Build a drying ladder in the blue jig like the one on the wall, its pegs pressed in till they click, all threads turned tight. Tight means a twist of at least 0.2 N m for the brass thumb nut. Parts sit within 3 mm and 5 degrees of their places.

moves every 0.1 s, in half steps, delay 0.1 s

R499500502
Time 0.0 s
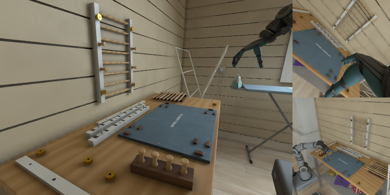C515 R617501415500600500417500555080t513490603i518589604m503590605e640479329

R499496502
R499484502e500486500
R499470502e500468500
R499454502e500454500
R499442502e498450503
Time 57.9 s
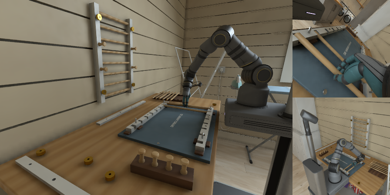C515 R568567472502600499451500413011t513527605i518550605m504551605e598467443

hold
hold
Rt498492499i500508500m500507500
Rt497482498i500512499m501513499
Rt498485498m501514499
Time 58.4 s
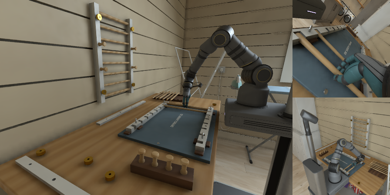C515 R568567472501600500451500413016t513525604i518553605m505554605e598467444

Rt498488499i500508500m500506500
Rt499501501i500501501m499498501
Rt500506501i499498501m499495501
Rt500508501i499496500m499496500
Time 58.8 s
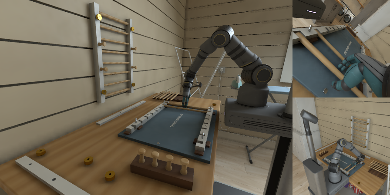C515 R568567472501600500451500413037t510513604i518562605m505562605e598467444

Rm499498500
Rt500503500
hold
hold
R500482508t502502500i500498500m500497500
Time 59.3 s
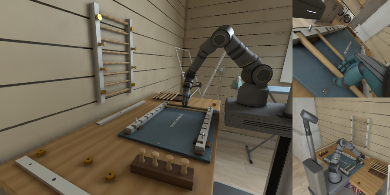C515 R568567472501600500451500413027t511519604i517559605m503559605e598467444

R501464520499502501500t502504500m500498500
R499450554499510501500t503519495i500489497m500494498
R499452586497524503500t501503500i500497500m500497500
R499462616492550506500t501511497i500493499m500495499
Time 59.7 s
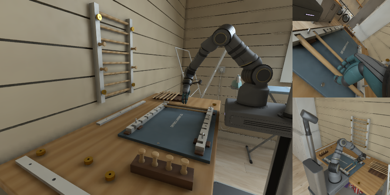C515 R568561478500600499448499415012t513529603i517553604m503555604e600465444

R499476627489574509500t499493502i500503502m500500501
R499488636491590513500
R499494639492596514500
R499498639495600517500t500497501
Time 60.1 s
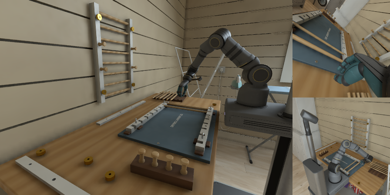C515 R567556505491599495412490454016t512525604i517554606m503554605e601469457

R499500639496600519500e503518535
R501504637499600518500
R501508634502596518500
R499516627503582514500
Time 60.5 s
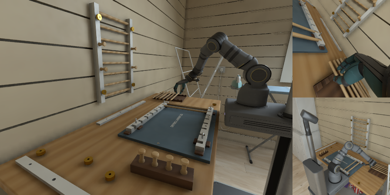C515 R566556527480598501402480508018t512524605i517554606m503554605e601472462

R499524616505562510500
R498532588503536506500
R498534555
R498526526
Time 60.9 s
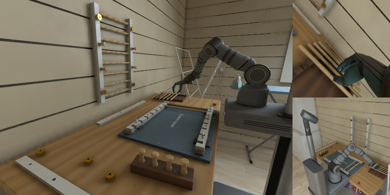C515 R566561547476597510412474540017t512524605i517554606m503554605e600478469

hold
hold
hold
hold
R499500501
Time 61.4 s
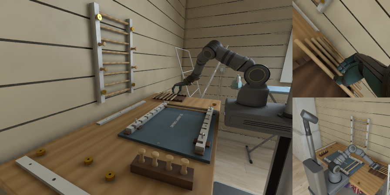C515 R566563549476596510413474541017t512524605i517554606m503554605e600481471

hold
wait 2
R503508500501500499500
R503516500
R501524501
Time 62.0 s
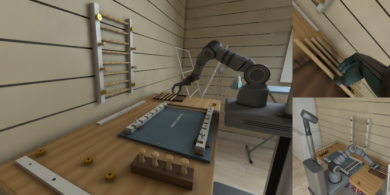C515 R566564549476596511413474541017t512524605i517554606m503554605e600481472

R501522501
R501518501
R500514500
hold
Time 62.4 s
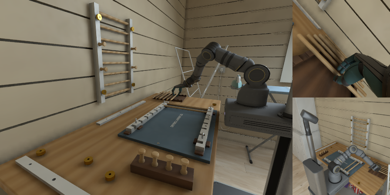C515 R566568549476597511412474541017t512524605i517554606m503554605e599483473

hold
hold
Rt501507500i500494500m500495500
Ri500493500
hold
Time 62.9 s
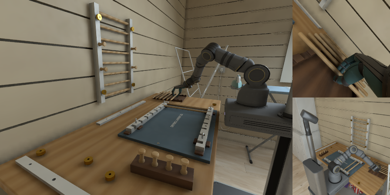C515 R566569549476597511412474541016t513525605i517554606m503553605e599484473

Ri500496499
Rt500505499i500495498m500497499
Rt500508498i500493497m500495499
Rt501510497i500493497m500495499
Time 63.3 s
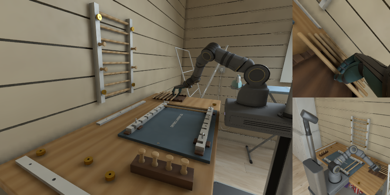C515 R566569549476597511412474541009t513528605i518549606m503550605e599484473

Rt501513496i500492497m500495499
Rt501515495
Rt501516494i499492498m501496498
hold
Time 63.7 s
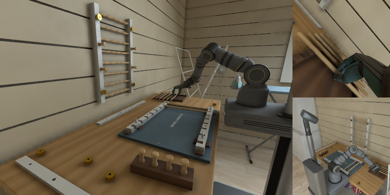C515 R566569549476597511412474541007t513529605i519548605m503549606e599484473

hold
R500494500
R500486497
R498468490e498482482
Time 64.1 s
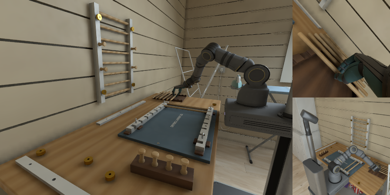C515 R566569549476597511412474541007t513530604i518549606m504550606e599484473

R495452476
R487440447500496500500
R478440414499492499500
R470452385498484496500
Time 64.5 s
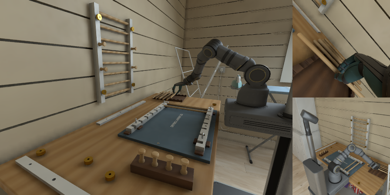C515 R565561545476597511412474540007t513530604i518549606m504550606e600478468

R467468371497474494500
R465484364498464493500e517452434
R465494364497456492500e515464443
R465500361497452492500
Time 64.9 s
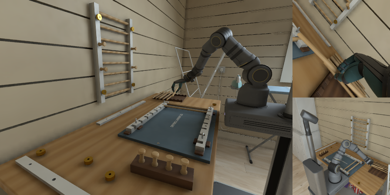C515 R560554522478597507407477527007t513530604i518549606m504550606e603466454

R465500361497452492500
R465500361500452492500
R464500363500452492500
R464500363500450492500
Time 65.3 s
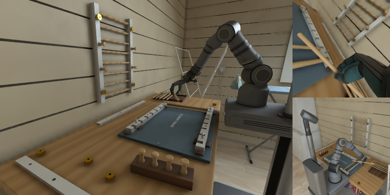C515 R553554496482598501402482499007t513530604i518549606m504550606e607460445

R464500363500452492500e513488460
R465500361500452492500
R465500361501452493500
R464500363503452491500
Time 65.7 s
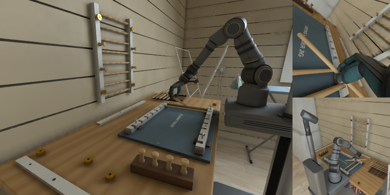C515 R547554470488599497406487469007t513530604i518549606m504550606e610457438

R464498363504452493500
R464498363504452493500
R467500363503454494500
R465500364503454494500
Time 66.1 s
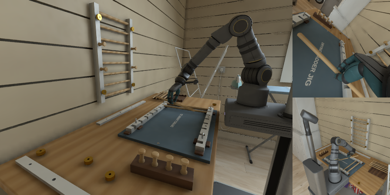C515 R541554445494600496419493441007t513530604i518549606m504550606e611457431

R465500364504454496500e478522453
R465502364505456494500
R465504361504460496500
R465512364503468497500
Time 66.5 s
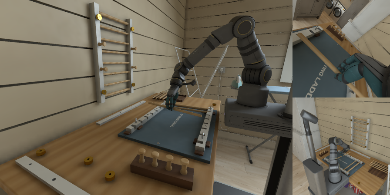C515 R534555419499600498440498420007t513530604i518549606m504550606e607461423

R468520372501478499500
R478530403
R485534440
R493524475
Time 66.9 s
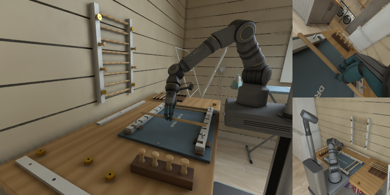C515 R529558395501600501454501411007t513530604i518549606m504550606e603467415

hold
hold
hold
hold
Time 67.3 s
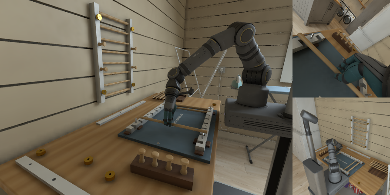C515 R528561392501600500453500412007t513530604i518549606m504550606e601469413

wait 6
R499500504
R496500504
R493502507499500499500
R490502507
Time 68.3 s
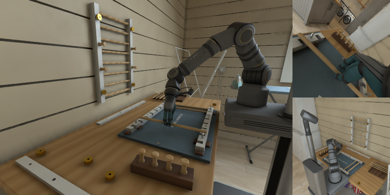C515 R527562392501600500453500412007t513530604i518549606m504550606e601469413

R495502506497500497500
R499502501497500494500
R503506500497500494500
R501510501
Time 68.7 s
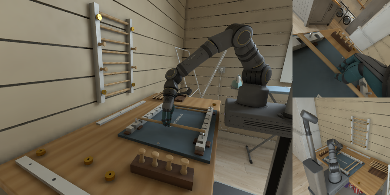C515 R527562392503600498453500412007t513530604i518549606m504550606e599471414

R501510501499500499500
R499510504499500499500
R497508503
R496506504499500499500
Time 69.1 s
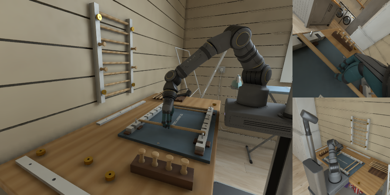C515 R527564392505600498453500412007t513530604i518549606m504550606e598472414

R496504504
R499506504500500503500
R500508503503500506500
R501508501503500506500
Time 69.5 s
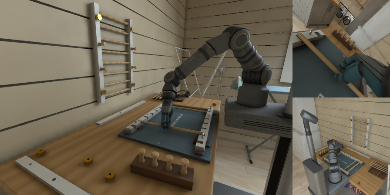C515 R526566393504600498453500411007t513530604i518550606m504550606e597473414

R501506501503500506500
hold
hold
hold
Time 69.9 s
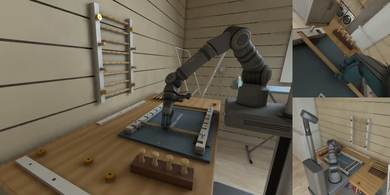C515 R526567393501600499453500412007t513531604i518550606m504550606e597473413

Rt498491500i500506500m500508500
Rt497484499i500510500m501513500
Rt497483498i500513500m501514499
Rt498490499i500507500m500505500
Rt500501501i500499500m499497500
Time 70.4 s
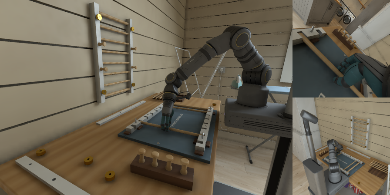C515 R526567393501600499453500412028t511519604i518558606m505561606e597473413

Rt500506501i500496499m499494500
Ri500496499
Rt500504500
hold
